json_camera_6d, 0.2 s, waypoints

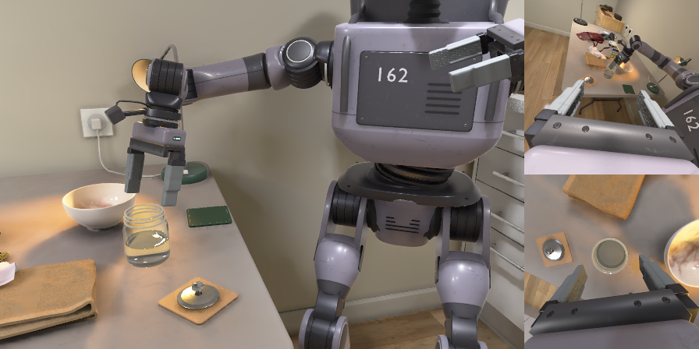R -204 33 851, -17 98 11, -78 -20 59, 94. L 271 -154 679, -94 28 20, 4 -49 87, 94. Camera 441, -1 -94 -34
{"right": {"position": [-0.204, 0.033, 0.851], "rotation": [-0.602, -0.015, -0.799, -0.780, -0.202, 0.592], "gripper": 0.094}, "left": {"position": [0.271, -0.154, 0.679], "rotation": [-0.347, -0.826, -0.444, 0.043, -0.487, 0.873], "gripper": 0.094}}

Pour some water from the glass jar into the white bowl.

{"right": {"position": [-0.205, 0.043, 0.850], "rotation": [-0.601, -0.014, -0.799, -0.781, -0.203, 0.591], "gripper": 0.094}, "left": {"position": [0.271, -0.154, 0.679], "rotation": [-0.347, -0.826, -0.444, 0.043, -0.487, 0.873], "gripper": 0.094}}
